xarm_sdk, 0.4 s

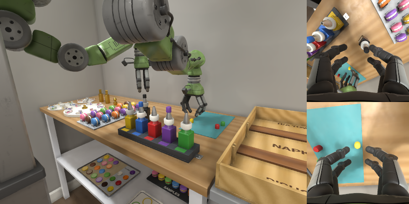R 586 -94 914, 0 0 -100, 6 100 0, 37, tips 19 -27 146, 18 27 147, -18 26 146, -18 -26 146. L 435 101 1046, 0 0 -100, 66 75 0, 52, tips 19 34 146, 18 -34 146, -18 -34 146, -18 34 146. Base. Camera -116 -425 1170, 74 62 -25, 63 -77 -4
right.set_servo_cartesian([585.5, -94.5, 913.6, 179.9, 0.2, 176.4])
right.set_gripper_position(251)
right.move_thumb(18.7, -26.6, 146.3)
right.move_index(18.4, 26.7, 146.5)
right.move_middle(-18.4, 26.3, 146.1)
right.move_ring(-18.4, -26.2, 146.2)
left.set_servo_cartesian([435.0, 101.1, 1045.7, -179.9, 0.1, 138.4])
left.set_gripper_position(353)
left.move_thumb(18.6, 34.4, 146.3)
left.move_index(18.4, -33.9, 146.5)
left.move_middle(-18.4, -34.4, 146.5)
left.move_ring(-18.4, 34.3, 146.5)
base.move(0.0, 0.0, 0.0)

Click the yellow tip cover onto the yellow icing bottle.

right.set_servo_cartesian([586.2, -95.1, 907.5, 179.9, 0.2, 176.0])
right.set_gripper_position(217)
right.move_thumb(18.7, -23.6, 146.3)
right.move_index(18.4, 22.7, 146.5)
right.move_middle(-18.4, 23.3, 146.1)
right.move_ring(-18.4, -23.2, 146.2)
left.set_servo_cartesian([435.7, 101.3, 1045.4, -179.9, 0.1, 138.4])
left.set_gripper_position(360)
left.move_thumb(18.6, 35.1, 146.3)
left.move_index(18.4, -34.3, 146.5)
left.move_middle(-18.4, -34.7, 146.5)
left.move_ring(-18.4, 35.4, 146.5)
base.move(0.1, 0.0, 0.0)
